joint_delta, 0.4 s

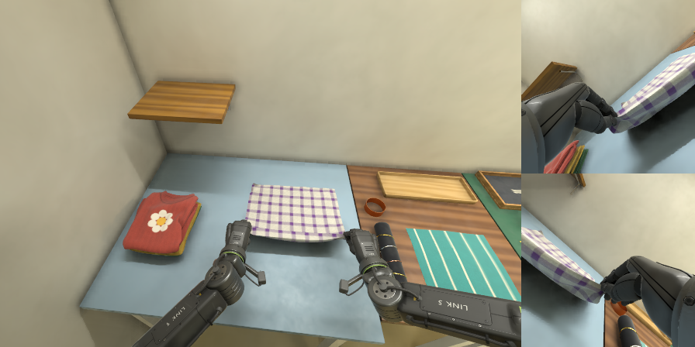R joints 44 57 -99 108 -45 -59 119, 488 -216 90, 58 5 -81, 81 7 59, 0, tips 17 46 101, 19 53 108, 5 35 101, -11 39 103, -24 40 92. L joints -4 16 -36 105 -49 -40 65, 488 79 89, 58 -3 -81, -81 4 -58, 0, tips 13 -34 104, 18 -42 105, 4 -41 105, -11 -38 102, -23 -40 92. Torso joints 834. Base. Camera 133 7 706, 69 6 -72, 9 -100 0

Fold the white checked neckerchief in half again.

R460505474512492484506500t502529478i496467484m499497498l500500500 L438505494510481495510500t507462474i497525486m500512492l500500500 B500500500
